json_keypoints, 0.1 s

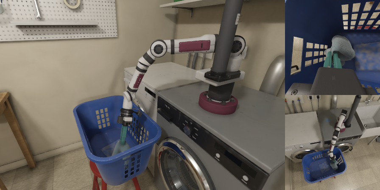R 175 448 663, -29 32 -91, 96 5 -29, 4. Camera -406 625 1219, 80 -41 -43, -46 -89 0
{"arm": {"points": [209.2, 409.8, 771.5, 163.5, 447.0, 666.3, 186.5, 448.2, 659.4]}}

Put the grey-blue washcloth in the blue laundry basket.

{"arm": {"points": [210.0, 410.1, 729.4, 165.5, 447.7, 624.0, 185.7, 449.4, 618.1]}}
